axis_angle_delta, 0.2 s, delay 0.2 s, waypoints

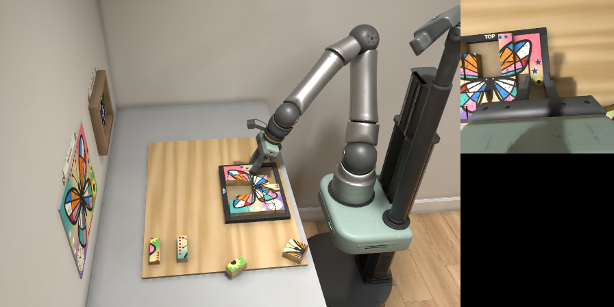R 393 -29 41, 44 0 -90, 0 -100 0, 28. Base. Camera 597 1153 1066, -8 -77 -63, -100 10 1

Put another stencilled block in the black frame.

position: 0.0 0.0 0.8; rotation: 0.06 0.01 1.00 0.5; gripper: 3.4
base: 0.0 0.0 0.0
